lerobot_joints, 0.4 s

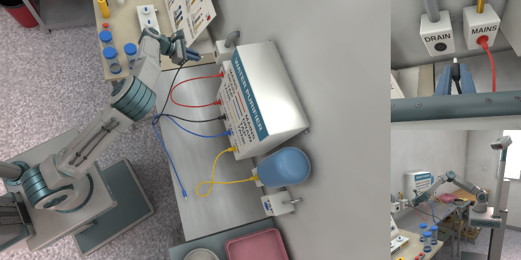R joints -1 57 50 84 70 -71 114, 743 230 205, 78 -33 -53, -39 -92 -1, 14. Torso joints 536. Base. Camera 336 -258 1033, 26 23 -94, 84 -53 10
{"j1.pos": -1.3, "j2.pos": 57.1, "j3.pos": 49.6, "j4.pos": 84.3, "j5.pos": 69.5, "j6.pos": -70.5, "j7.pos": 113.7, "grip.pos": 12, "t1.pos": 536.0, "forward.pos": 0.0, "left.pos": 0.0, "turn_left.pos": 0.0}

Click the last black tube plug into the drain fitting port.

{"j1.pos": -2.9, "j2.pos": 63.0, "j3.pos": 47.6, "j4.pos": 75.2, "j5.pos": 65.2, "j6.pos": -62.9, "j7.pos": 108.4, "grip.pos": 0, "t1.pos": 536.1, "forward.pos": 0.0, "left.pos": 0.0, "turn_left.pos": 0.0}
